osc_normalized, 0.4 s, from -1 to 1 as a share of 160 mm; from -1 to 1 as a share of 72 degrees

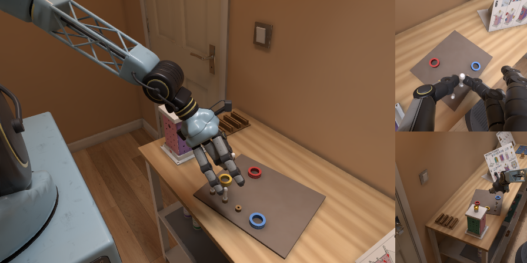R 538 100 991, 41 -42 -81, -67 -74 5, 4, tips 0 -15 175, 30 97 176, 0 12 177, -30 96 176. Base. Camera 158 -308 1474, 46 68 -57, 81 -58 -3

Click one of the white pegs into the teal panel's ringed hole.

[0.025, 0.425, 0.395, 0.089, 0.161, 0.304, 1.00, 0.000, 0.000, 0.000, 0.000, 0.000, 0.000, 0.000, 0.000, 0.000, 0.000, 0.000, 0.000, 0.000, 0.000, 0.000]
